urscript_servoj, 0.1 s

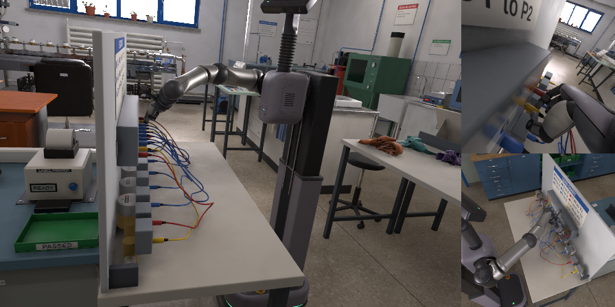R joints 101 -18 59 40 81 96 -24, 620 60 1033, 48 -2 -88, -4 -100 0, 2, tips 15 28 90, 16 48 92, 5 38 53, -8 35 48. Torso joints 820. Base. Camera 642 1286 1352, -28 -90 -32, -96 26 10
servoj([1.7659, -0.3128, 1.0346, 0.6952, 1.4221, 1.6670, -0.4252])
rq_move(249)
set_thumb([0.015, 0.028, 0.090])
set_index([0.016, 0.048, 0.092])
set_middle([0.005, 0.038, 0.053])
set_ring([-0.008, 0.035, 0.048])
set_torso([0.820])
set_base([0.000, 0.000, 0.0000])

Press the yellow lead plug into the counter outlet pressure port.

servoj([1.7512, -0.3337, 1.0304, 0.6496, 1.4194, 1.6643, -0.4460])
rq_move(255)
set_thumb([0.016, 0.038, 0.085])
set_index([0.018, 0.037, 0.085])
set_base([0.000, 0.000, -0.0002])
